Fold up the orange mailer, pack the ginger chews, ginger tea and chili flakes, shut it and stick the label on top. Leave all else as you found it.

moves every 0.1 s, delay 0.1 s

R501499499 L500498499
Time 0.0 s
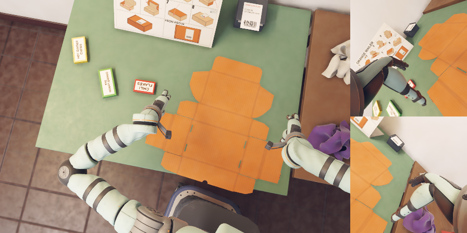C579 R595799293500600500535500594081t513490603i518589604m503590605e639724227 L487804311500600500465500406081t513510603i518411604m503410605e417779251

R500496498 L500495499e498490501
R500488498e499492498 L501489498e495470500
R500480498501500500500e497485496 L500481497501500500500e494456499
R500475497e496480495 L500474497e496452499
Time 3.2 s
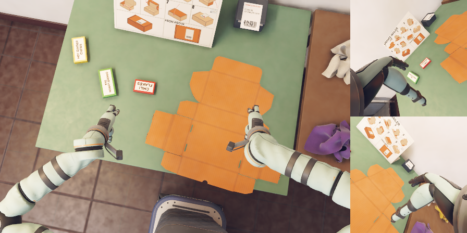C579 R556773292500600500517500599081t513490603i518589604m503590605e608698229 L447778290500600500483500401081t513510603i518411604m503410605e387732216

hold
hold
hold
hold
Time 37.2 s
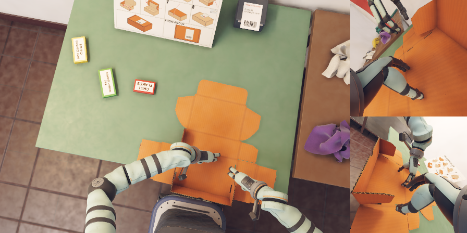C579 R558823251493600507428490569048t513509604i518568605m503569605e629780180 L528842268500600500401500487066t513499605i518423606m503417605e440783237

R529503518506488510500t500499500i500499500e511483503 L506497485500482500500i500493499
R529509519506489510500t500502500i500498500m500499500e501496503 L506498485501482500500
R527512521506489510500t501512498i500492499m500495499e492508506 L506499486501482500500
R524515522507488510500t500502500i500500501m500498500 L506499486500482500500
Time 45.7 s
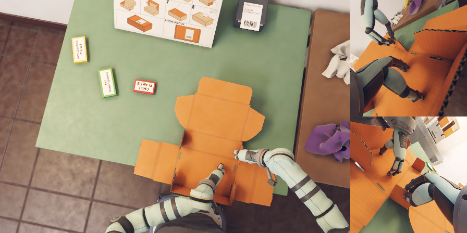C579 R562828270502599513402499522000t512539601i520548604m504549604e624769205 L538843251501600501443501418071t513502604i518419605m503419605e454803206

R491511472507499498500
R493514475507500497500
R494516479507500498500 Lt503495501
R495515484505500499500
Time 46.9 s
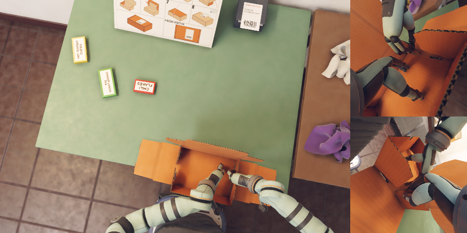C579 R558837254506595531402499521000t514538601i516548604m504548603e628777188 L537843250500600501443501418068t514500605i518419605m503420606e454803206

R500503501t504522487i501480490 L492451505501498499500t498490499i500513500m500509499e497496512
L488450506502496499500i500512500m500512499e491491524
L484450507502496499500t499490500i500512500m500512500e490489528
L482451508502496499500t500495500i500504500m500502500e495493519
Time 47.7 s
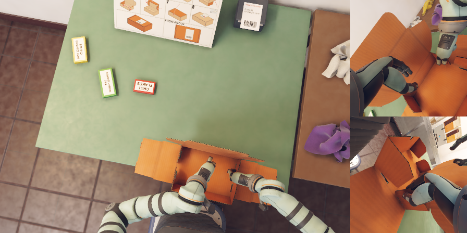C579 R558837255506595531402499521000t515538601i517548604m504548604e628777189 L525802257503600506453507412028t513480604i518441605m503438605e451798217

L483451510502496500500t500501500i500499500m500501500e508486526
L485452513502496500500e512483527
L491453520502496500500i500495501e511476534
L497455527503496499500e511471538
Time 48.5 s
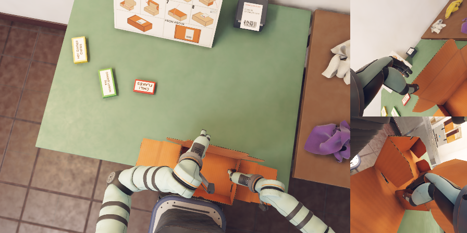C579 R558837255506595531402499521000t515538601i517548604m504548604e628777189 L519766276505599512465513407030t513482604i518440605m503440605e456779243

L500529507506494497500t500495500i500505500m500505500
L499523499510490496500i500505500
L499512496508493498500t500496500i500505500m500505500
L500503498t500497500m500504500
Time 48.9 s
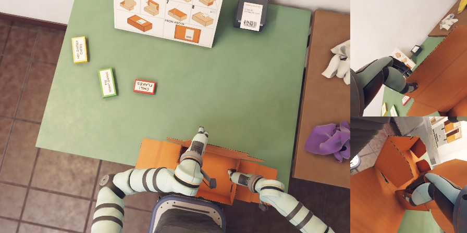C579 R558837255506595531402499521000t515538601i517548604m504548604e628777188 L519777279506597522475523406021t513478604i518444605m503444605e450781240

Lt500497500
Lt500497499i500503499
Lt501486496i500510497m500504498
L499499499t500497500i500504500m500504500
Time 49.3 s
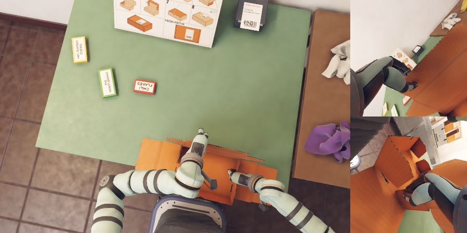C579 R558837255506595531402499521000t515538601i517548604m504548604e628777189 L519778279506597523476524406014t513474604i518448605m503447605e449782240

Rt502522487m499495498 Li500502501
Lt499502502i500500501m500503501
Lt500499501i500504500m500504500
Lt500497500m500505500
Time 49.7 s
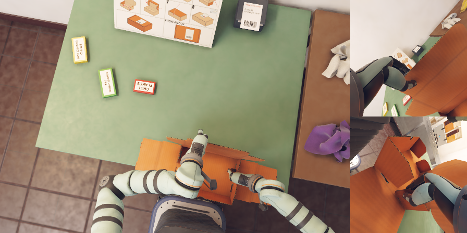C579 R558837255506595531402499521000t514538601i517548604m503548604e628777188 L519778279506597523476524406006t513471604i518453605m503452605e449782240

Lt500495500i500504500m500505500
Li500504500m500504500
Lt501489496i499506497m500502498
Lt503477489i499514492m501506495
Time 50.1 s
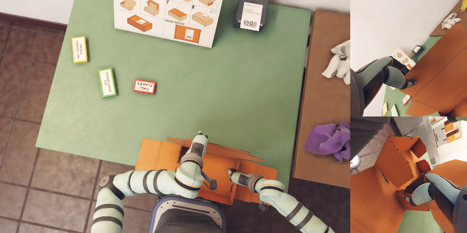C579 R558837255506595531402499521000t514538601i517548604m503548604e628777188 L519778279506597523476524406000t513469605i518456606m503456606e449782240

Lt504469482i498520488m501510494
hold
Li500521489
Lt504472484m502511494
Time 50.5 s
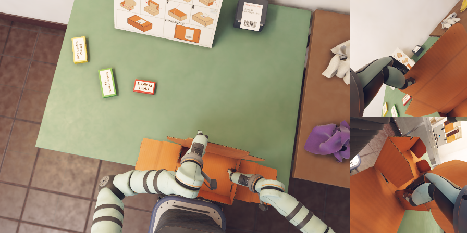C579 R558837255506595531402499521000t514538601i517548604m503548604e628777188 L519778279506597523476524406000t513466603i518456605m502456605e449782240

Ri499480489m501496499 Li498521488
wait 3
L499498499
hold
hold
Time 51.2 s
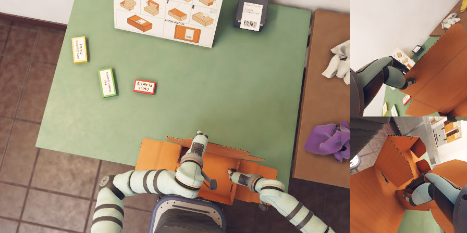C579 R558837255506595531402499521000t515538601i519548604m504548604e628777188 L519778279506597523476524406000t513466603i518457605m501457605e449782240

L500499504508499497500
L501501509515498495500
L501504510518499495500
L501506509518499496500
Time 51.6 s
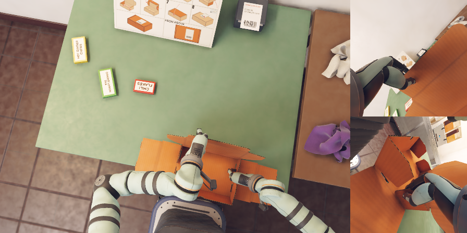C579 R558837255506595531402499521000t515538601i519548604m504548604e628777188 L520778282509592537479538410000t513466603i518457605m501456605e445781240

L500509507518500495500
L500513506518500495500e481495499
L500516506518500495500e485497499
L500518506518500495500t503474485i498522487m503513492e488500497
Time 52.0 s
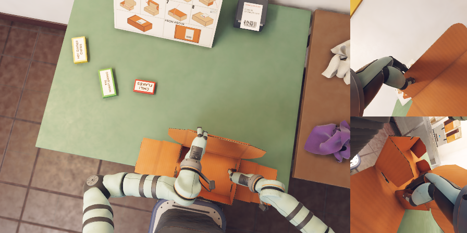C579 R558837255506595531402499521000t514538601i519548604m504548604e628777189 L521780285514578561482562424000t513465603i518456605m501455605e438779240

L500521507517501496500
L501522507515501496500
L501522507514500496500t502476487i498524487
L502521508513500497500
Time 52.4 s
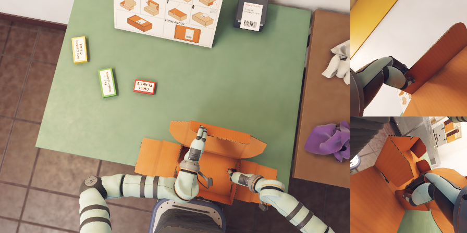C579 R558837255506595531402499521000t514538601i519548604m504548604e628777189 L521787289519559578487581442000t513464603i518455605m505455605e435780238

L502521507512500497500
L501520506511500497500t502474486m499512493
L501519505509501498500
L501518504508501498500e508504498
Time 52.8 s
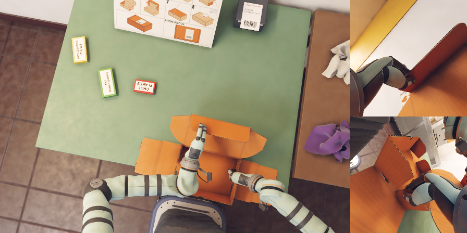C579 R558837255506595531402499521000t514538601i519548604m504548604e628777189 L522795293521543588490590459000t513466603i517456605m503456605e437783236

L500517504506500498500e509504498
L500514503504499498500t504472485i498521488
L499509501502500499500
L499504500500500500500
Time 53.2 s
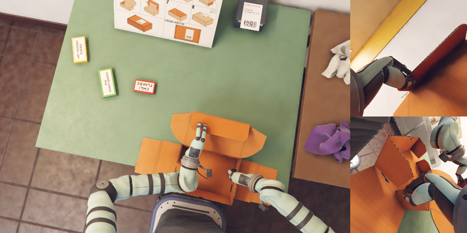C579 R558837255506595531402499521000t514538601i519548604m504548604e628777188 L523801295522534592492594467000t512467604i518457605m501456604e441785235

hold
hold
L498491494493500501500t502477489i498516492m503510495
L496481488487500503500t500492498i499506498m501503499
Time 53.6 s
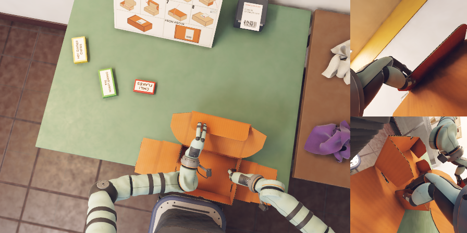C579 R558837255506595531402499521000t514538601i519548604m504548604e628777188 L522801294522535591492594466000t513467604i518457605m501456604e441785235

L494473481484500504500t500501500i500499500m499499500e483492502
L494467476483499504500i500499500m499498500e486494501
L493467473483499504500t500501499i500498499m499498499e491499498
L493469471484500504500t500502500i500498500m499498500e496504495
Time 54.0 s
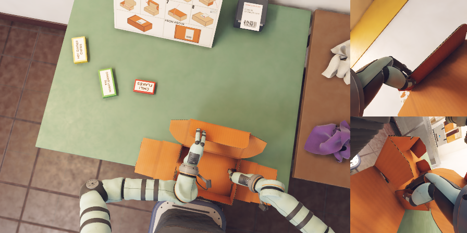C579 R558837255506595531402499521000t514538601i519548604m504548604e628777188 L520789285519556580487583445001t513469604i518455605m501455605e435782236

L492471470486500504500t500505500i500493500m499494500e502508492
L492474469487500504500t500511500i500488500m500488501e508512489
L492480468486500504500t500515500i500484500m501485501e514517485
L493488469487501504500t500502500i500498500m502498500e516519482
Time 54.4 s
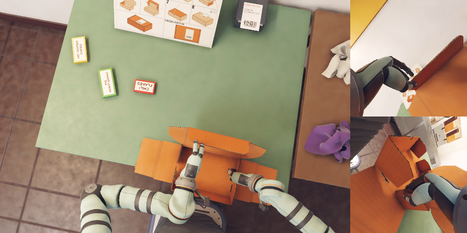C579 R558837255506595531402499521000t515538601i519548604m504548604e628777188 L517778272516573566483568429017t513476604i518446605m500446605e435785232

L500503478490506505500t500503500i500497500m502497500e505509490
L507516487492511505500t500506500i500494500m502494500e492496502
L508522491492513505500i500491500m501491500e485489508
L508523491492514505500m501494500
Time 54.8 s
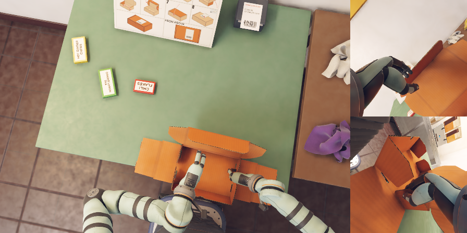C579 R558837255506595531402499521000t515538601i519548604m504548604e628777189 L518782263517583552470555422032t513483604i518439605m503439605e436789229

L508522491493515505500
L507522489493515505500
L506521487492515505500
L504519485492515505500
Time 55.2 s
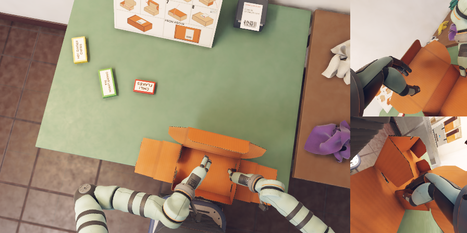C579 R558837255506595531402499521000t515538601i519548604m504548604e628777188 L522793258520590539449544426040t513487604i518434605m503435605e430783232

L501518482493515505500e488485509
L500518481493515505500e489485510
L500517481492515505500e491486508
L500516480492514505500e493487507
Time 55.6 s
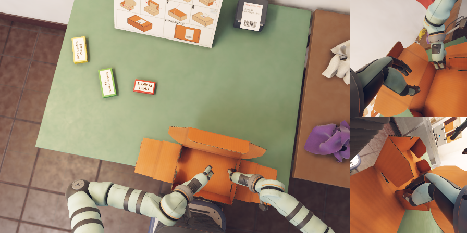C579 R558837255506595531402499521000t514538601i519548604m504548604e628777188 L523802250520595525431532435040t513487604i518434605m503435605e425778235

L499518478493513504500e494490505
L498520476494512504500e496497501
L497524472496507503500e496510489
L496525469e497519479
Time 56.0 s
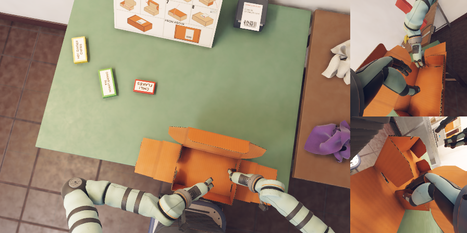C579 R558837255506595531402499521000t515538601i519548604m504548604e628777188 L523811240517598512418521447040t513487604i518434605m503435605e423774237

L497516478
hold
hold
hold
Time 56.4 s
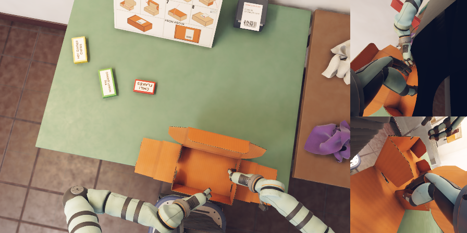C579 R558837255506595531402499521000t515538601i519548604m504548604e628777188 L522817233517598511418520447040t513487604i518434605m503435605e422780231

hold
L500509499500501500500
L501521499
L501531501500501499500
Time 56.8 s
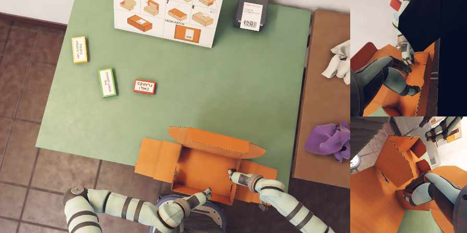C579 R558837255506595531402499521000t515538601i519548604m504548604e628777188 L522820233517598511417520447040t513487604i518434605m503435605e422780230

L500534502
L500520505
L501502508e503496507
L502494509
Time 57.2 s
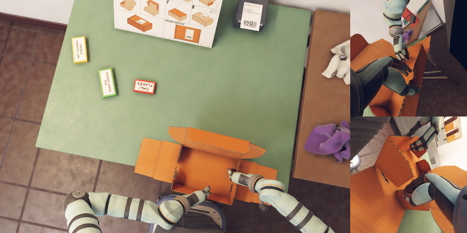C579 R558837255506595531402499521000t515538601i519548604m504548604e628777189 L523831235518598511417521448040t513487604i518434605m503435605e422783227

L503493509
L502494510
R499503499501500499500 L502495511
R499503498506500498500 L502496510
